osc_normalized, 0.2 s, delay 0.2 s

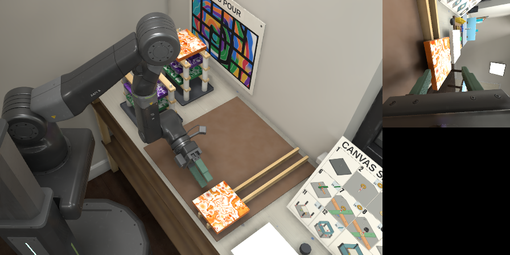R -6 -506 883, -76 -55 -34, -28 -20 94, 64. Base. Camera -627 -461 1919, 63 0 -78, 0 -100 0

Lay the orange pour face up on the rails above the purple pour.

[-0.063, -0.043, -0.098, 0.000, 0.000, 0.000, -0.16, 0.000, 0.000, 0.000]
